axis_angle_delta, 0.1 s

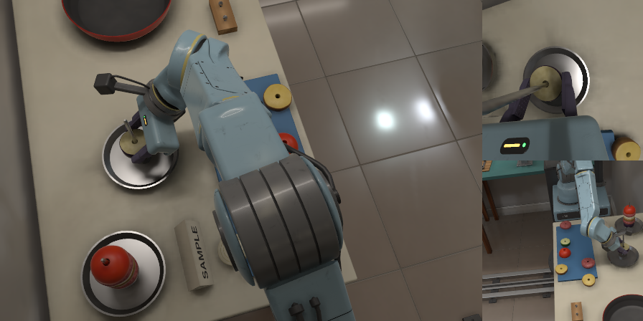R 664 191 67, 0 65 -76, 100 -1 -1, 48. Camera 301 118 778, 34 -12 -93, -27 -96 2

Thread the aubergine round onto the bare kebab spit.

position: -0.1 0.0 -2.3; rotation: -0.86 -0.50 -0.13 0.1; gripper: 4.4
